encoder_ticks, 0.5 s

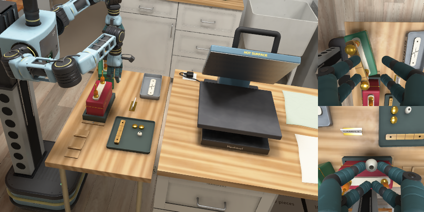R joints 103 26 -88 98 -77 96 -17, 441 -51 218, 1 0 -100, 0 -100 0, 16, tips 18 -15 131, 19 17 131, -19 8 128, -19 -7 127. L joints 114 72 -88 124 -69 106 55, 361 268 261, 0 0 -100, 100 -1 0, 35, tips 18 26 131, 19 -25 131, -19 -25 131, -19 25 131. Torso joints 653. Base. Camera 736 -1334 1090, -4 79 -61, 99 12 9
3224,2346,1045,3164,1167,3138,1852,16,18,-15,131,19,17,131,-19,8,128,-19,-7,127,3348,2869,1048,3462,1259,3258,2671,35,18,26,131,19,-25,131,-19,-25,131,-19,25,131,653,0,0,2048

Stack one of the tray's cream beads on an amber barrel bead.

3272,2233,1084,3262,1243,3125,2075,1,18,-8,128,19,5,127,-19,6,128,-19,-6,127,3348,2868,1048,3461,1259,3258,2671,35,18,25,131,19,-25,131,-19,-25,131,-19,25,131,653,0,0,2048
